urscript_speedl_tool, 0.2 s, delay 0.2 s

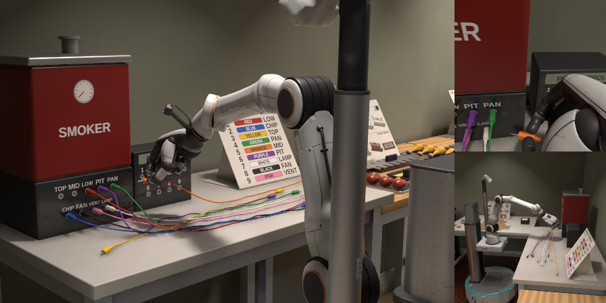R -214 406 1698, -50 86 -14, -33 -4 94, 0, tips 25 52 154, 26 79 156, 10 64 89, -14 61 80, -31 59 73. Base. Camera 522, 0 18 98, 100 0 0

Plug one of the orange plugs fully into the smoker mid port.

speedl(in_tool([0.046, -0.038, 0.011, -0.29, -0.06, 0.33]), a=5)
rq_move(255)
set_thumb([0.000, 0.000, 0.000])
set_index([0.000, 0.000, 0.000])
set_middle([0.000, 0.000, 0.000])
set_ring([0.000, 0.000, 0.000])
set_little([0.000, 0.000, 0.000])
set_base([0.000, 0.000, 0.00])
